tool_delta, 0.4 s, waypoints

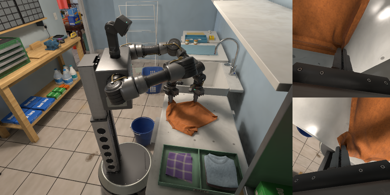R 147 785 1040, -1 100 3, 64 3 -77, 3. L 352 830 1097, -1 100 1, -47 -1 88, 2. Base. Camera 1713, -3 58 81, 100 4 0

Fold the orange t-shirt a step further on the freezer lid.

R496528474503501495502 L500491492498500500498 B500500500
